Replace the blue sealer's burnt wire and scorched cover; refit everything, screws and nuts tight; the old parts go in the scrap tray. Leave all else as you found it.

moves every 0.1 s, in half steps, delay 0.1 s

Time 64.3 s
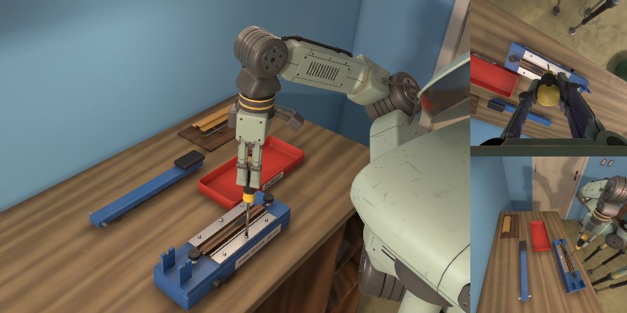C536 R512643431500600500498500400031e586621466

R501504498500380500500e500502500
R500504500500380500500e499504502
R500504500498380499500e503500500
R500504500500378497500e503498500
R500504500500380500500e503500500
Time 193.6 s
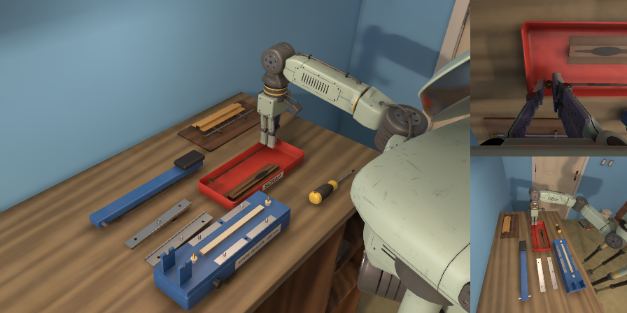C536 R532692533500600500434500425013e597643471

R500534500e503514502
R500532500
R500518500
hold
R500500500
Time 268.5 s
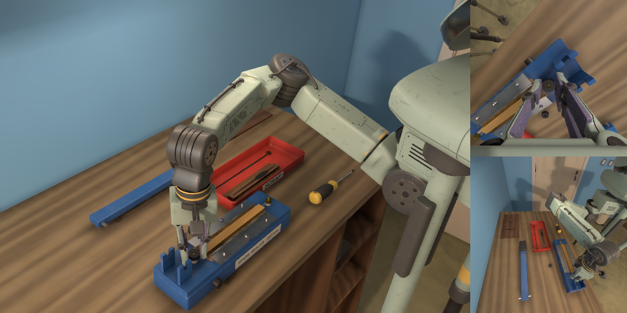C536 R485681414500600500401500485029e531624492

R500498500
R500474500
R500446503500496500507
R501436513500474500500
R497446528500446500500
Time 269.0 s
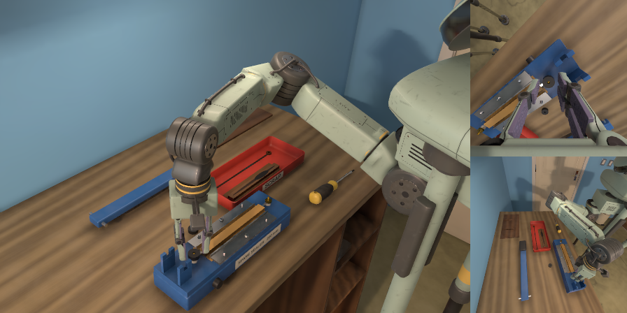C536 R485673414500600500402500481035e532622492

R496470539500424500500e508514520
R496492544500414500500e507524527
R496500546500408500500e506532529
R496502546502406501500e506532526
R496500546502408501500e505532523
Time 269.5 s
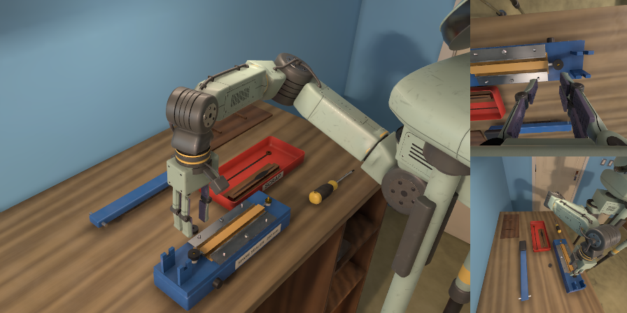C536 R484667426500600499441499419040e534628499

R496500546501408498500e517510524
R497500545501408498500e521502525
R498500548502406501500e521504525
R497500545500408500500e524498525
R497500545500408500500e525496523
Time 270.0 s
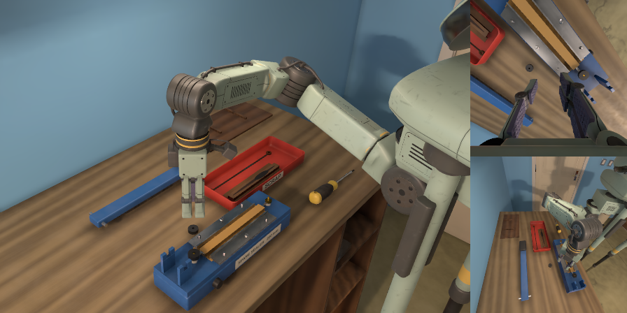C536 R483668438500600500524500403040e540630506

R496504546500408500500e526494521
R496510546502406501500e523508524
R496540539502420501500e521510522
R497576528500440500500e517524524
R497586518500464500500e509532519
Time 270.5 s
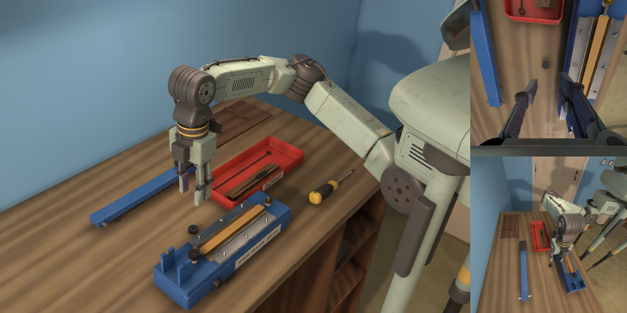C536 R482674449500600500586500449040e546633512

R500572507
R502544501
R501516498
hold
R500500500
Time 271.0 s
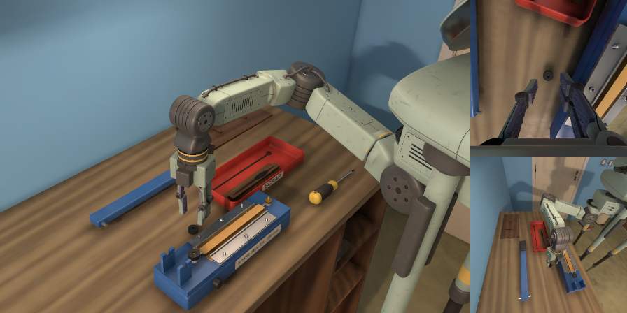C536 R482686451500600500591500458040e546638514

R500502500500500500496
R500516500
R498534499
R498540499
R498536499
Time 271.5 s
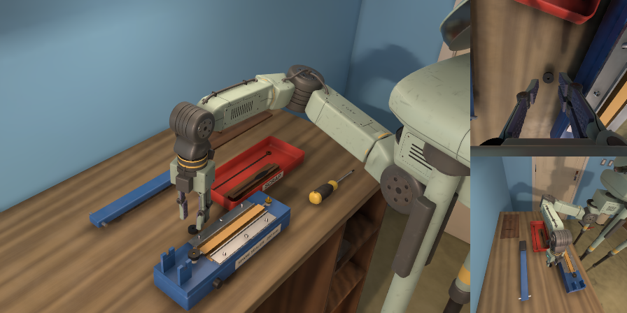C536 R482692451500600500591500458036e546641515

R500532500
R502528501e500504500
R500516500
R500506500
hold
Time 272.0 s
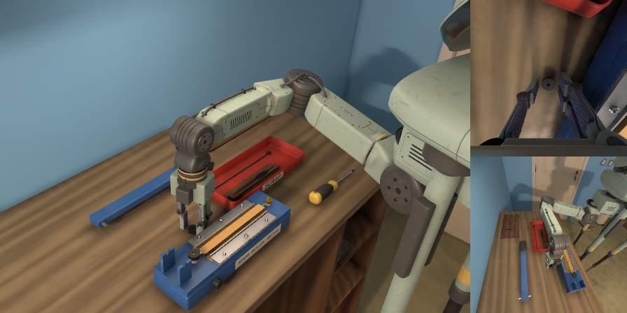C536 R482698451500600500591500458036e546643515

R500500500501500498464
hold
R500500500500500500500
hold
hold
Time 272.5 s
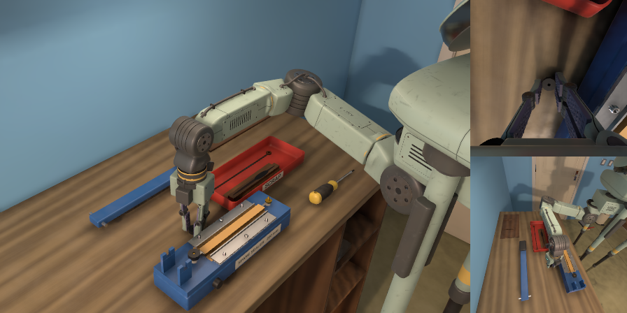C536 R482698451500600500591500458022e546643515

hold
hold
hold
hold
hold
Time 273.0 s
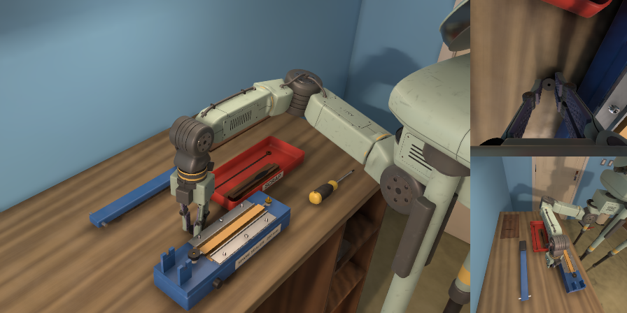C536 R482698451500600500591500458022e546643515

R500474500
R500448500
R500434500
R500436500
R503436500500496500500e501466491
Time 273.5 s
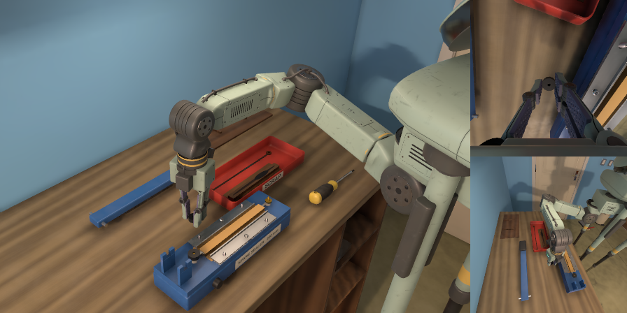C536 R482686451500600500591500458022e546638514

R507438500500490500500e505466493
R518448503500468500500e509482501
R530462507500446500500e517490510
R542480510500428500500e532484518
R547494509501416498500e534492522
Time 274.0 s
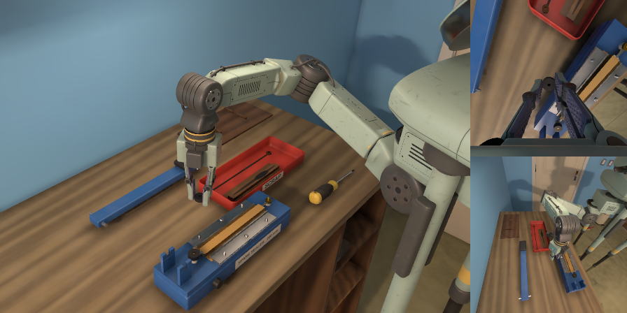C536 R488673452500600500600500494022e550632515

R547500509501414498500e531502522
R549502511501412498500e535500523
R549500511500412500500e535504523
R547500509498414499500e541496522
R549500511500412497500e538498520
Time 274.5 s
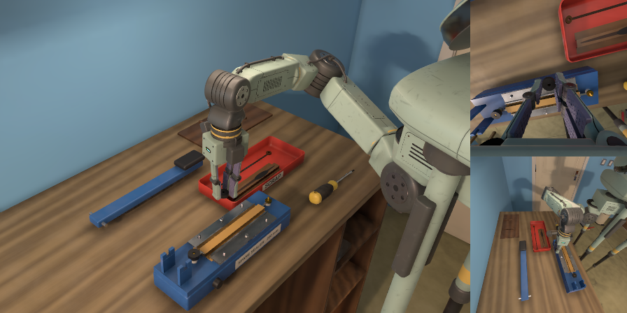C536 R502674455499600500572500569022e560632521

R549500511501412498500e540492516
R549500511500412500500e539502518
R549500511500412500500e543496516
R548500512501412498500e537504517
R549500511501414498500e540500514
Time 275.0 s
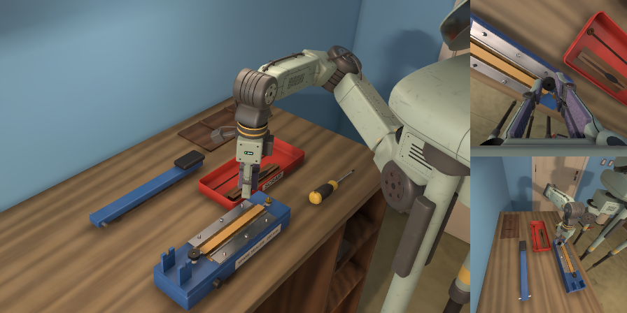C536 R515674458499600500498499600022e571632526

R547500509500416497500e536510516
R545502510500418497500e523532516
R533512506500440500500e510542514
R519522504500462500500e505536511
R509516501
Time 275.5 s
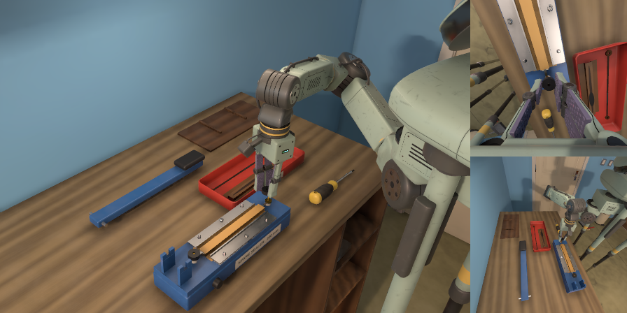C536 R525676460499600500440500580022e577639530

R503506500501496498500
R500500500
R500500500500500500500
hold
hold
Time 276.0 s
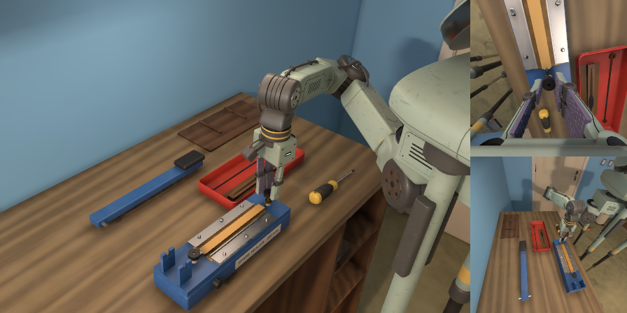C536 R526677460500600500439500579022e577640530

R500502500
R502506501
R502510501
R500512500
R498512499
R500508500
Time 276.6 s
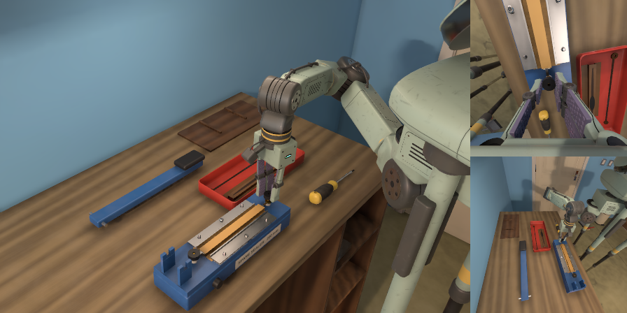C536 R526679460500600500439500579022e577641530

R500504500
R500500500
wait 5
R500500500500548500500
R500500500500596500500e524456497
R500500500500612500500e532440493
